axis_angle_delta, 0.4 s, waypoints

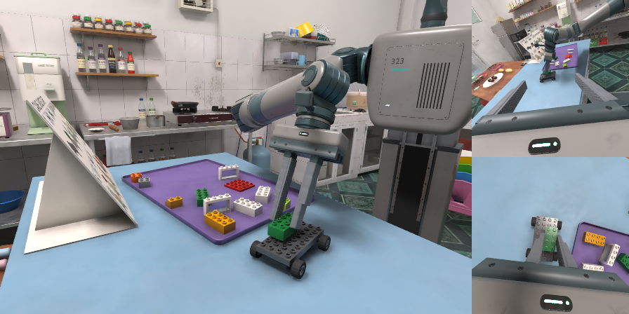R 711 -43 903, 43 3 -90, 6 -100 0, 30. L 562 304 1109, 25 -90 -35, -97 -20 -17, 128. Base. Camera 1102 204 1135, -70 -67 -26, -69 72 1

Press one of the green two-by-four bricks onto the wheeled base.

right position: -0.1 0.1 -0.3; gripper: 2.0
left rotation: 0.69 -0.72 0.06 0.1
base: 0.0 0.0 0.0
